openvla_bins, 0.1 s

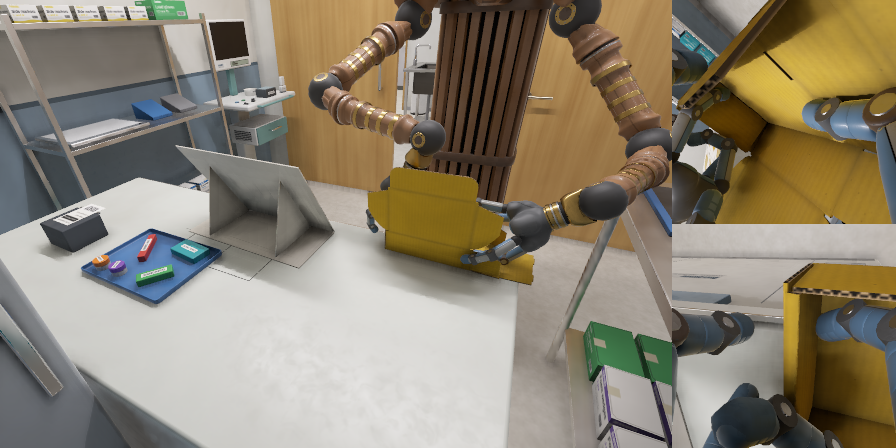R 156 9 972, -22 76 61, 27 65 -71, 0, tips 0 -45 179, 46 0 178, -1 -28 105, -45 0 179. L 351 48 869, -72 34 60, 55 81 20, 110, tips 0 33 179, 85 -2 180, 0 -97 179, -75 -1 179. Base. Camera 549, -4 -86 -52

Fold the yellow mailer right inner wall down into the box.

128 130 129 128 128 128 3 128 128 128 127 128 128 128 128 128 128 128 128 128 128 128 128 128 128 157 128 128 128 128 128 128 128 128 128 128 128 128 128 128 128
